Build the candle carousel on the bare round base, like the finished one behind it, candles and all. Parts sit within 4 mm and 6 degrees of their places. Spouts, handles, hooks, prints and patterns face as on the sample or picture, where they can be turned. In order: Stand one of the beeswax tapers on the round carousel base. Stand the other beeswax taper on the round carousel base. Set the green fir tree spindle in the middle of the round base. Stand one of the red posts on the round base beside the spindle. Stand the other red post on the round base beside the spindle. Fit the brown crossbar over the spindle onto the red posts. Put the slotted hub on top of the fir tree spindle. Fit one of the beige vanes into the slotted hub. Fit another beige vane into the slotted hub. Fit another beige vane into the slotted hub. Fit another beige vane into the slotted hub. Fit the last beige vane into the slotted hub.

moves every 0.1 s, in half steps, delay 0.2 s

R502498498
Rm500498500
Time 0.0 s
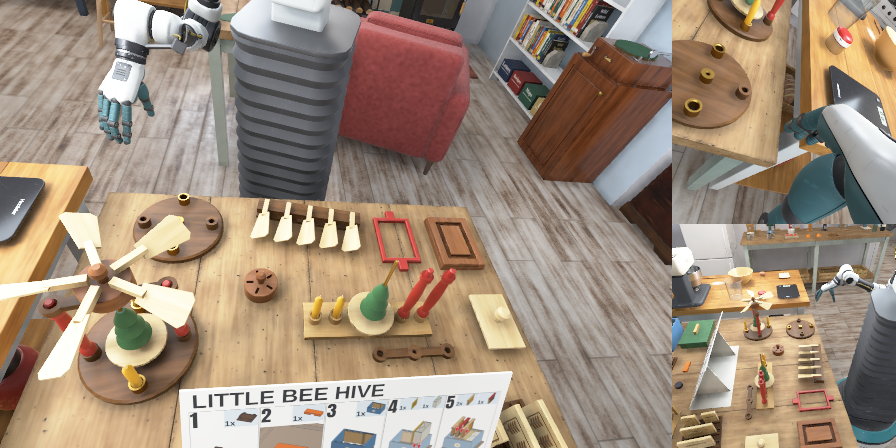C548 R405639436500600500482500402096t515488623i521606624m504606625r487607622l472604602e421619534

Ri498500500m500481499r500489501l500498501
Ri496500500m500456485r500458494l502476507
Ri495500500m502445462r502437467l506446496
Rm502460457r503450448l507440468
Ri498500500m502483470l505463455
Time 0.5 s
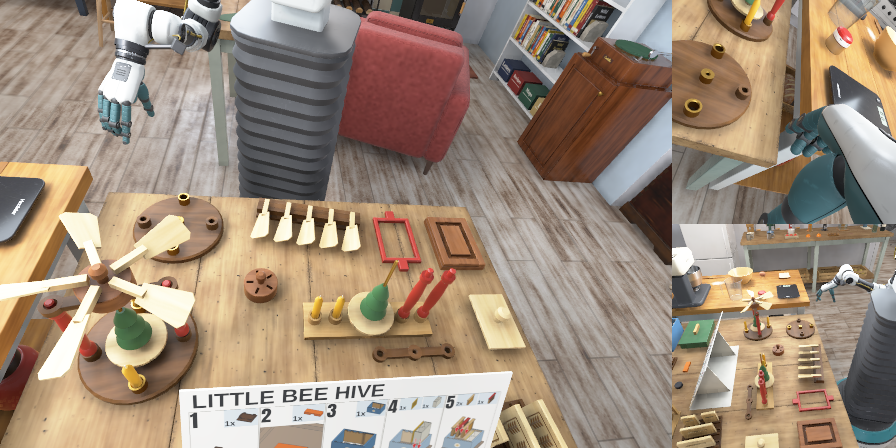C548 R405639436500600500482500402085t515488623i518605624m504571617r487576620l473588608e421619534

Rr501497480l501490465
Rm500499494l500500486
Rm500500495r500501495l500501494
B500503502
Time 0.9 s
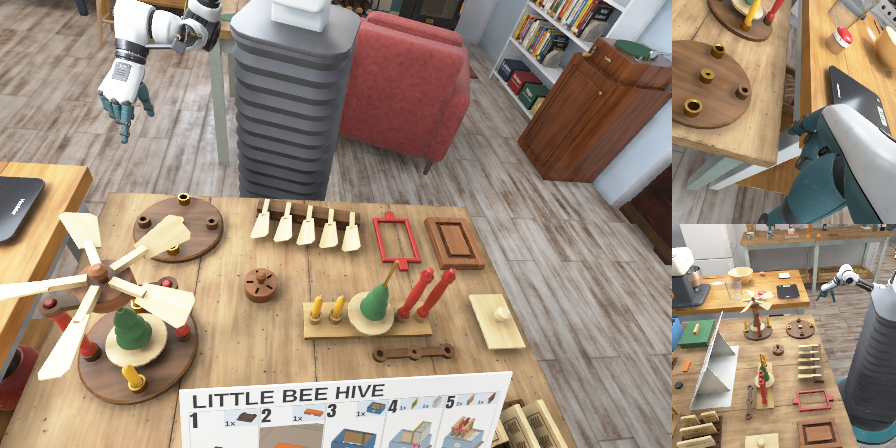C548 R405639436500600500482500402071t515488623i515605624m506543579r490539571l479538566e421619534

Rr500500498 B501511506
Rr500500499 B502522512
B502534518
B502544523
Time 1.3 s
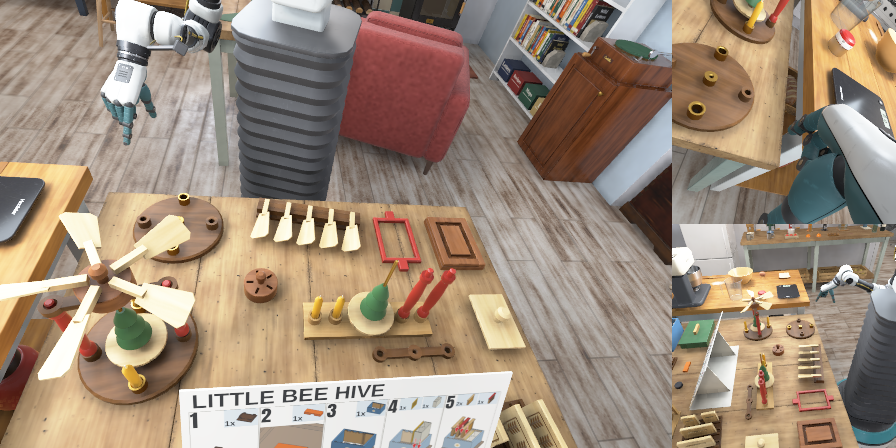C548 R408639435501600500484500401072t515488623i515606624m506543574r490540567l479539560e422619533

B503552528
B503559531
B503563534
B503567536
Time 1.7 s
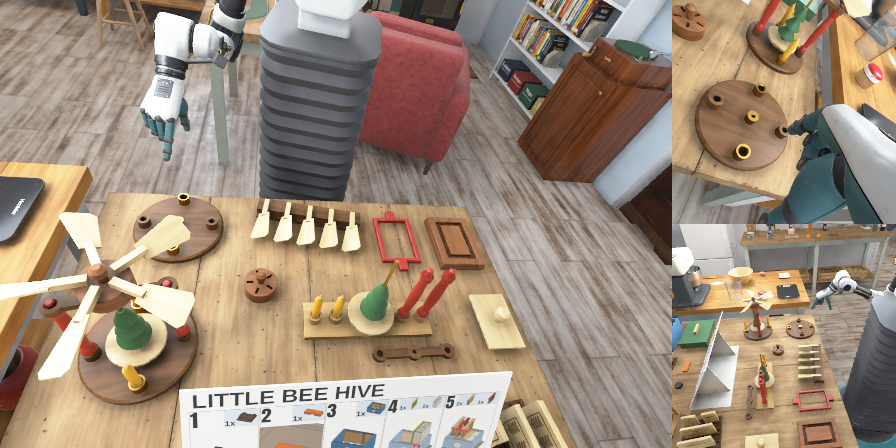C548 R430639426500600500490500401072t515488623i515606624m506543574r490540566l479539560e440619524

B503567536
B503567536
B503563534
B503558531
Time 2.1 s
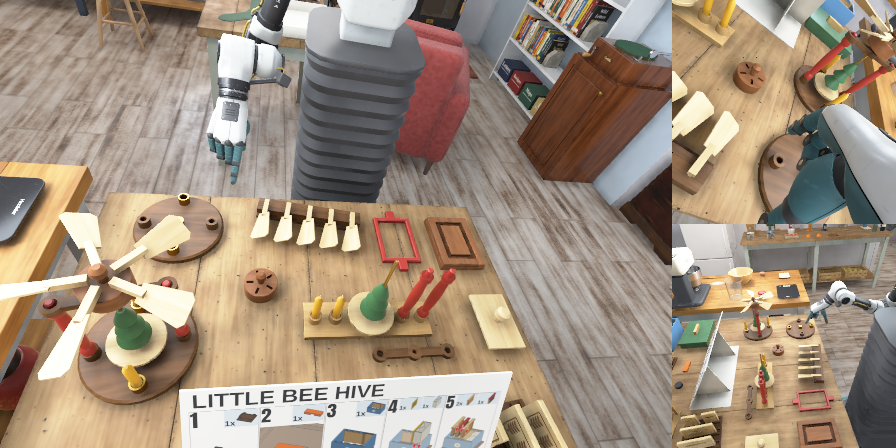C548 R467639414500600500500500400072t515488623i515606624m506543574r490540566l479539560e465619513

B503551527
B502543523
B502533518
B501522512
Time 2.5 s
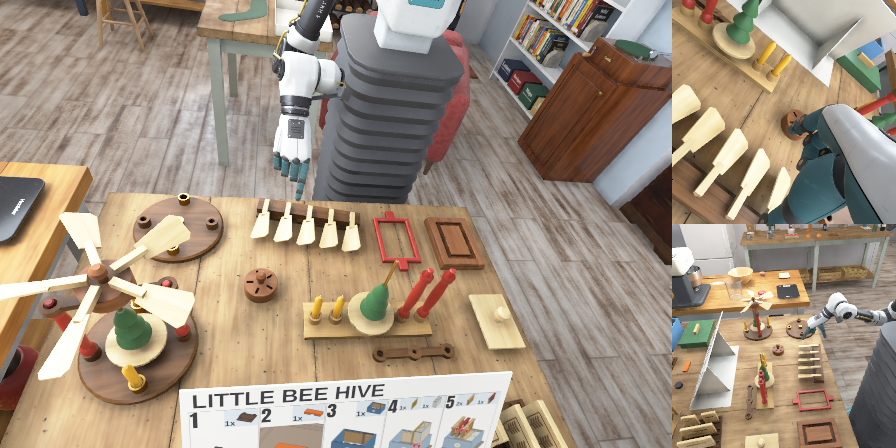C548 R504639407500600500510500401072t515488623i515606624m506543574r490540566l479539560e489618506

B501511506
hold
hold
R498498500
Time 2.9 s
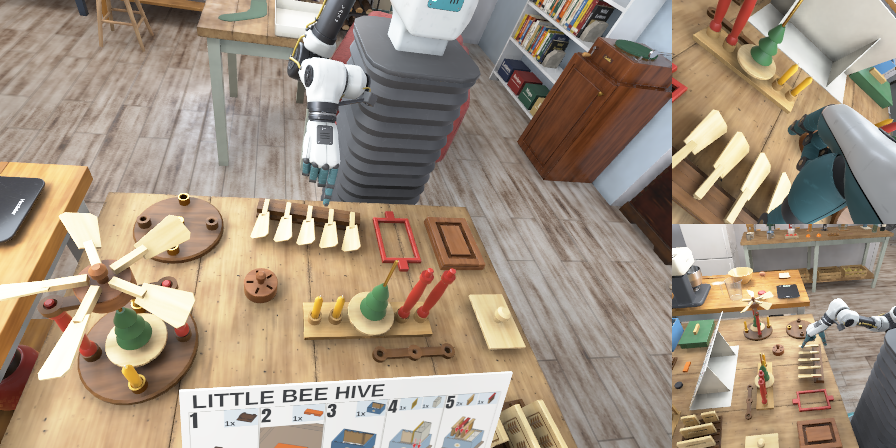C548 R516639406500600500513500401072t515488623i515606624m506543574r490540566l479539560e500619503

hold
hold
hold
hold
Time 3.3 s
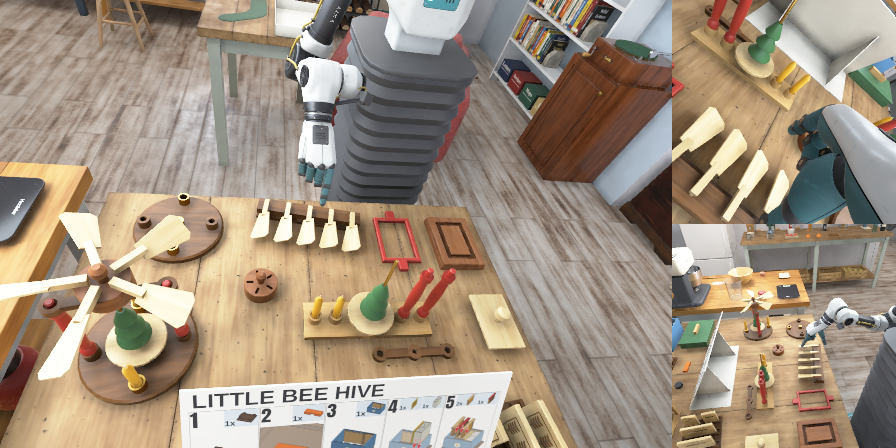C548 R514639406500600500513500401072t515488623i515606624m506543574r490540566l479539560e500619503

hold
hold
hold
R504496486500502500500t500502501i500498501
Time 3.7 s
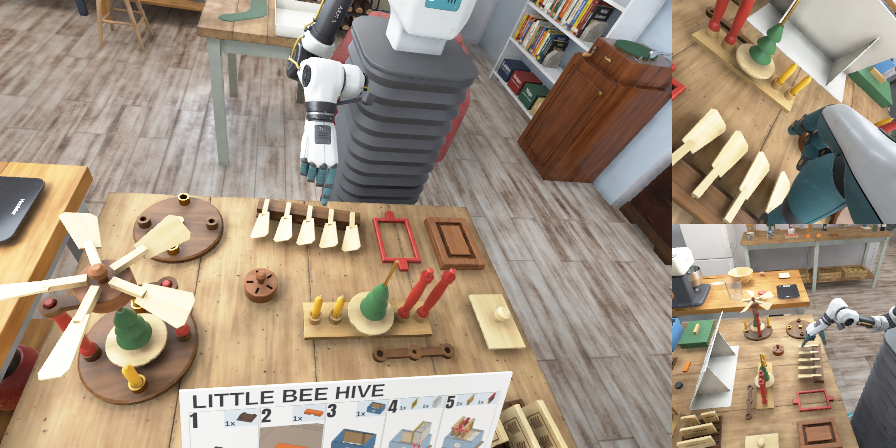C548 R515639406500600500513500401072t515488623i515606624m506543574r490540566l479539560e500619503

R503494468500504500500t500512501i500489501
R505490442500508500500t500512501i500488501
R504488420500510500500t500513501i500487500
R504484396500512500500i500488500
